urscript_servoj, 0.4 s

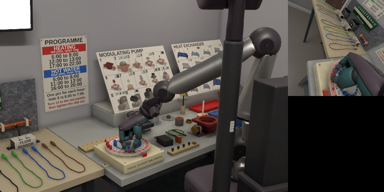R joints -52 -6 9 126 9 24 -12, 222 347 68, 0 1 -100, 42 91 0, 0, tips 16 37 124, 16 57 125, 6 45 62, -10 42 56, -22 42 51. Torso joints 534. Base. Camera -823 703 585, 89 -35 -28, -36 -93 1
servoj([-0.9122, -0.1064, 0.1505, 2.1906, 0.1621, 0.4106, -0.2011])
rq_move(255)
set_thumb([0.016, 0.037, 0.124])
set_index([0.016, 0.057, 0.125])
set_middle([0.006, 0.045, 0.062])
set_ring([-0.010, 0.042, 0.056])
set_little([-0.022, 0.042, 0.051])
set_torso([0.534])
set_base([0.000, 0.000, 0.0000])

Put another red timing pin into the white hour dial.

servoj([-0.9122, -0.1062, 0.1488, 2.1919, 0.1648, 0.4097, -0.2049])
rq_move(248)
set_thumb([0.015, 0.034, 0.124])
set_index([0.016, 0.060, 0.125])
set_little([-0.021, 0.041, 0.052])
